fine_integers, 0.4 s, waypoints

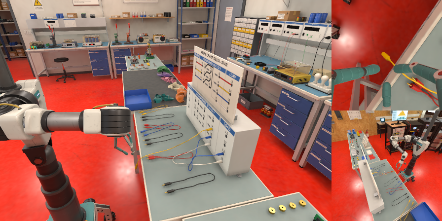R 440 10 864, 25 -2 -97, 97 -2 25, 28, tips 0 -20 199, 18 10 199, -18 10 199. Base. Camera 415 -891 1619, 24 85 -48, 96 -27 -1
44019,986,86392,20980,20612,2502,2805,0,-2042,19942,1751,1016,19932,-1786,1028,19926,0,0,0

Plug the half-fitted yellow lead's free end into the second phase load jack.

42806,1399,79173,19361,18525,4839,2821,0,-2062,19947,1772,1040,19943,-1798,1026,19920,5,6,0
